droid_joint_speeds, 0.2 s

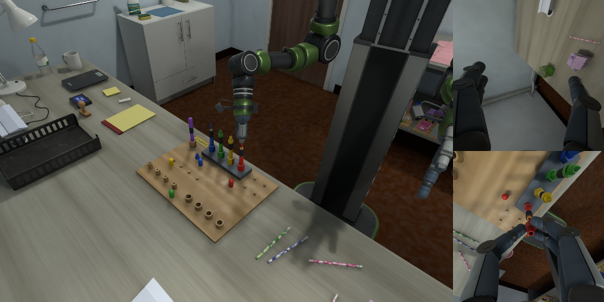R joints 19 -13 112 31 -77 124, 409 -281 185, -4 -3 -100, -81 -58 5, 7, tips 0 -12 146, 12 12 147, -12 13 147. L joints 0 -3 132 0 -110 0, 546 222 406, 86 0 -51, -51 0 -86, 126, tips 0 75 145, 12 -74 147, -12 -74 147. Torso joints 777. Base. Camera 1047 142 775, -60 -46 -65, -60 80 -1

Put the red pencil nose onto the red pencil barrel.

[0.03, 0.01, -0.04, 0.06, -0.03, -0.01, 1.00, 0.000, 0.000, 0.000, 0.000, 0.000, 0.000, 0.000, 0.000, 0.000, 0.00, 0.00, 0.00, 0.00, 0.00, 0.00, 0.00, 0.000, 0.000, 0.000, 0.000, 0.000, 0.000, 0.000, 0.000, 0.000, 0.000, 0.000, 0.000, 0.00]
